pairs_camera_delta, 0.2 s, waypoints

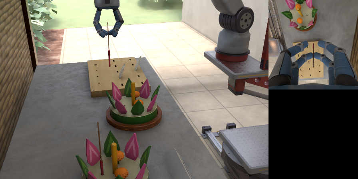R -98 -215 1116, 3 96 28, -99 6 -12, 25, tips 18 -21 146, 18 20 146, -18 7 141, -18 -7 141. Base. Camera 1379, -2 -90 -43

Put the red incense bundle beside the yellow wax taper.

position x=+24 y=+29 z=-53 rotation rx=+0.0 ry=-0.9 rz=-0.4 grip=+1 thumb thumb_x=+0 thumb_y=+0 thumb_z=+0 index index_x=+0 index_y=+0 index_z=+0 middle middle_x=+0 middle_y=-9 middle_z=-5 ring ring_x=+0 ring_y=+9 ring_z=-5 | base forward=+0 left=+0 turn_left=+0.0
